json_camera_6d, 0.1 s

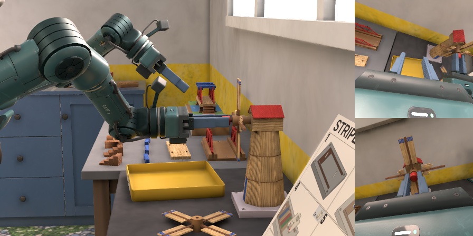R 95 6 1153, 100 -2 1, 2 19 -98, 19. L 13 -77 1333, 75 65 11, 6 10 -99, 44. Camera 420, -1 -98 -19
{"right": {"position": [0.095, 0.006, 1.153], "rotation": [-0.015, -0.982, -0.186, 0.016, 0.186, -0.982], "gripper": 0.019}, "left": {"position": [0.013, -0.077, 1.333], "rotation": [0.654, -0.756, -0.037, 0.056, 0.097, -0.994], "gripper": 0.044}}

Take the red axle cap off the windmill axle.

{"right": {"position": [0.079, 0.003, 1.149], "rotation": [-0.015, -0.982, -0.187, 0.016, 0.186, -0.982], "gripper": 0.000}, "left": {"position": [0.013, -0.077, 1.333], "rotation": [0.653, -0.756, -0.037, 0.056, 0.097, -0.994], "gripper": 0.044}}
